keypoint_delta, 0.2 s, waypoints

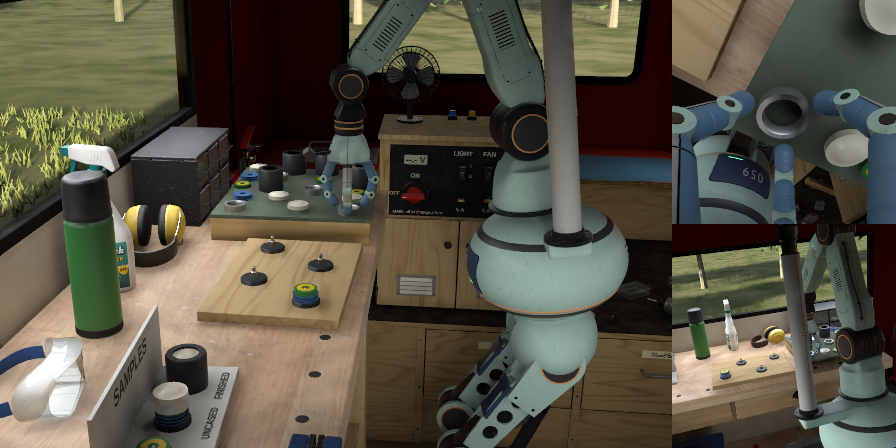R 27 524 1643, 0 100 1, 7 -1 100, 54, tips 0 -35 147, 30 18 147, -30 18 147. Base. Camera 609, 0 33 94, 100 0 0

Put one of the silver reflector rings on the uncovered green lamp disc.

R500509500500499504500500495t500500500i500500500m500500500 B500500500
